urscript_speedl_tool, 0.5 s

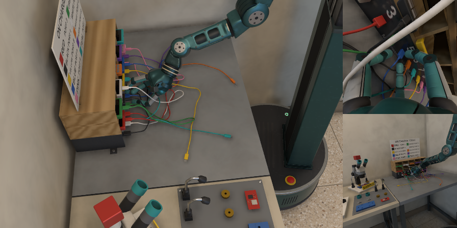R -203 1014 905, -88 47 -8, -31 -44 85, 32, tips 0 -28 151, 19 11 153, -20 12 152. Base. Camera 1058, -5 78 62, 100 6 0

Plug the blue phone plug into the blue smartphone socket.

speedl(in_tool([-0.011, -0.005, -0.057, 0.00, 0.00, 0.00]), a=5)
rq_move(255)
set_thumb([0.000, 0.043, -0.012])
set_index([-0.039, -0.022, -0.020])
set_middle([0.042, -0.024, -0.019])
set_base([0.000, 0.000, 0.000])
